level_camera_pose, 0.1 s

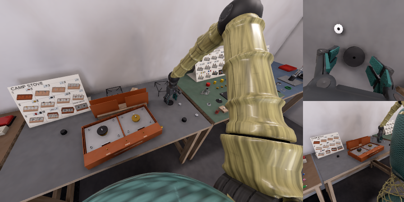R 166 657 726, 0 100 0, -86 0 -52, 86. Base. Head -18 43. Camera 692, 0 68 74, 100 0 0
R542664432500600500414500448086 B500500500 E500500

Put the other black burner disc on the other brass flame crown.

R541666431
